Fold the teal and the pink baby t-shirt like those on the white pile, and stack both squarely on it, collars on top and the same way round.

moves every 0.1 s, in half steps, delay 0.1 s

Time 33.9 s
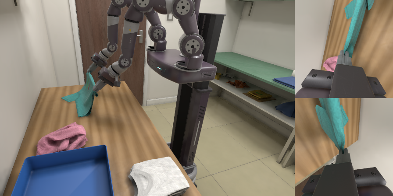C527 R410605533432572489434432468003e462495540 L439605461430571497566566535003e499497461

R525524508491498507500 L527526507491496507500
R525526508491496507500 L525524508492496510500
R525526508493496506500 L525526508490496509500
R522526509493498506500 L523526507491496505500
R522528509492498503500 L521528507494496504500
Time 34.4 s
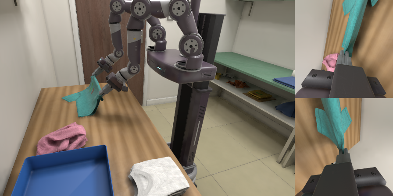C527 R417612536428567482439426471003e459504546 L446612463426566488560574531003e497506469

R521530507492496503500 L519530506494498504500
R519532506492496503500 L519532506494498504500
R519532506493498501500 L519532506494498504500
R519530506495498502500 L520532504495498502500
R517528505494498504500 L520530504495498502500
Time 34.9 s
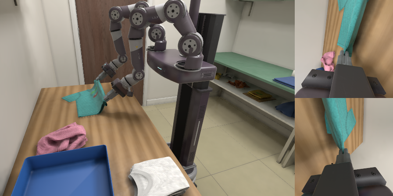C527 R421620538427564476441423475003e456516553 L450620465424563483558577528003e496516476

R517526505492498503500 L517526505495498502500
R517522505 L517524505497498503500
R517520505 L517520505
R518520503 L518520503500500500500
R516518504 L516518504
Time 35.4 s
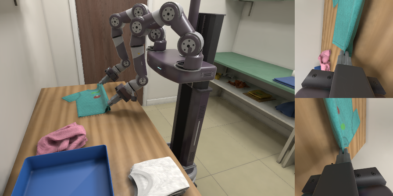C527 R426629540426561472443421478003e456525559 L455628467423561479556579526003e496525482

R516514504 L516516504
R516512504 L516512504
R517510505 L517512505
R517508505 L517510505
R517506505 L518506503
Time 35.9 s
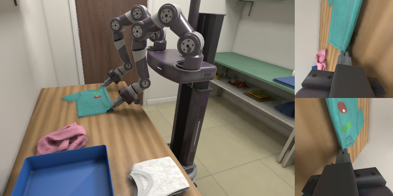C527 R430633541426561472443421478003e457531562 L459633469424561479556579525003e497530485

R517504505 L518504503
R512502503 L512502503
hold
hold
hold
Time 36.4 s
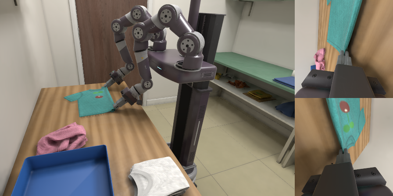C527 R433635542426562472443421478003e458533564 L461634470424561479556579525003e498531487

hold
L503498499
R502496501
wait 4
R503496499
hold
hold
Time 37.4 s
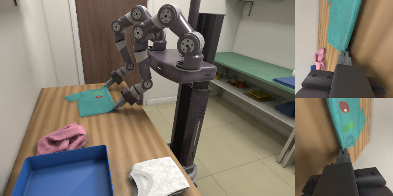C527 R433634542426562472443421478003e458533564 L461634470424561479556579525003e498531487

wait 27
R503498499500498500510 L503498499500500500510
R503498499500498500507 L503498499500500500507
hold
L503498499500500500497
R501498498500502500497 L503498499500500500495
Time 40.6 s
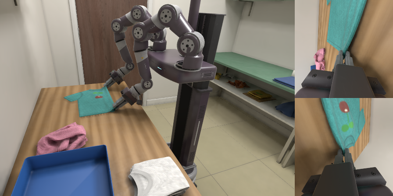C527 R433634542427562471443421478010e458532565 L462634470424561479556579525010e498531487

L501500498500500500504
R503498499500500500505
L503498499
hold
hold
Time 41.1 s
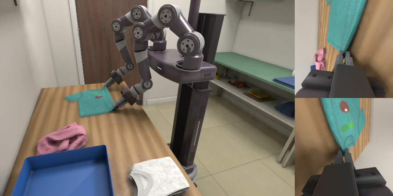C527 R433634542427562472442421478010e458532564 L461634470424561479556579525010e498531487

hold
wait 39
R503498499500500500510 L503498499500500500510
hold
hold
hold
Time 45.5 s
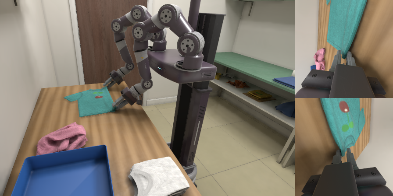C527 R433634542427562472442421478020e458532564 L462634470424561479556579525020e498531487

R502498501
R506496502 L507498499502500501500
R511496505503500499500 L513498499503500499503
R518494510503500497503 L519496497503502499500
R521494513501500498504 L522494494504502500500
R517492511501500498500 L523492492505502498500
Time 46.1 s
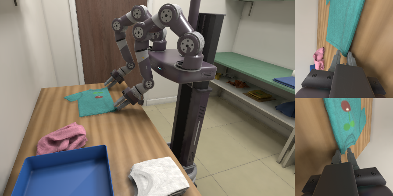C527 R435634544428563472441422477024e458531566 L464634469424562481557578526023e499530487

R513492510502500496500 L519492491505502498500
R506490507509502495500 L511490489509502495500
R500486504518506494500 L507488488513504490503
R499480502521508491500 L505482487515506489500
R499478502521508491503 L503478488515506489500
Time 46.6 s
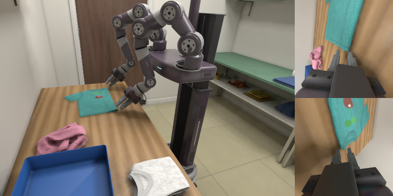C527 R437631547430568480437427472024e459527566 L468631467427568488562572531026e498526481

R497474501520508493500 L502476490515506489500
R495472502520508493500 L500472489515506489500
R495468502521508491500 L499468487515506489500
R496468500518508492500 L499468487515506491500
R498478499512504496500 L499480491509504495500
